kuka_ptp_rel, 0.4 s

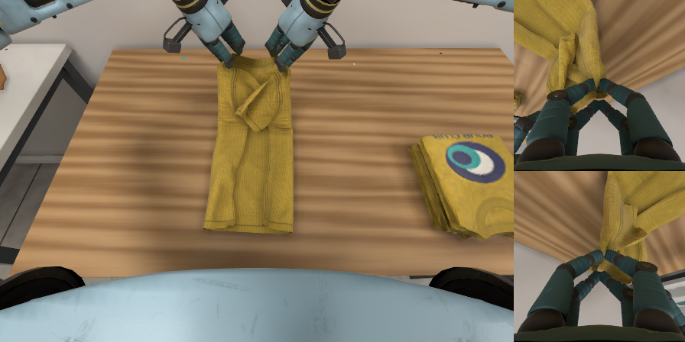R joints 114 32 -106 92 -77 62 104, 559 -52 183, 31 29 -91, -70 71 -1, 0, tips 18 -2 131, 19 14 131, -19 5 132, -19 -4 133. L joints 103 33 -93 88 -82 69 96, 569 58 182, 28 -32 -91, 76 65 0, 0, tips 18 6 132, 19 -10 132, -19 -5 132, -19 5 133. Torso joints 613. Base. Head 0 62. Camera 118 0 494, 47 0 -88, 0 -100 0

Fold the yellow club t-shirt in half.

R: PTP_REL {A1 0.07, A2 0.10, A3 0.04, A4 0.24, A5 -0.06, A6 0.03, A7 0.16}
L: PTP_REL {A1 0.08, A2 0.13, A3 0.05, A4 0.30, A5 -0.02, A6 0.06, A7 0.19}
